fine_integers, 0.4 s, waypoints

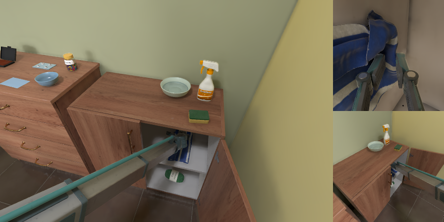R 992 -371 472, 83 0 -56, 56 0 83, 21. Base. Camera 180 -399 1360, 74 14 -65, 22 -98 3
99167,-37063,47187,16383,16288,8620,2071,0,0,0

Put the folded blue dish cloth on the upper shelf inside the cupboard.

96296,-37044,49502,16327,16232,8678,2606,0,-1,-1
